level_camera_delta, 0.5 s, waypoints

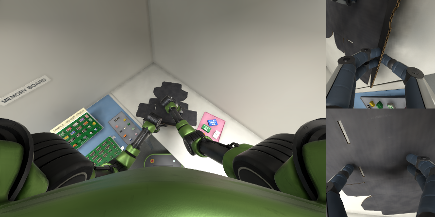R 102 919 431, 2 98 17, -98 -2 22, 100, tips 0 -61 145, 12 55 146, -12 58 146. L -55 882 317, 0 85 53, 0 53 -85, 0, tips 0 7 143, 12 -7 144, -12 -9 145. Base. Head 0 63. Camera 938, 0 89 45, 100 0 0

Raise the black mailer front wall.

R479507527500480500499t500502501i500507501m500500500 L500501501500500500500t500483491i500509496m500520490 B500500500 E501500
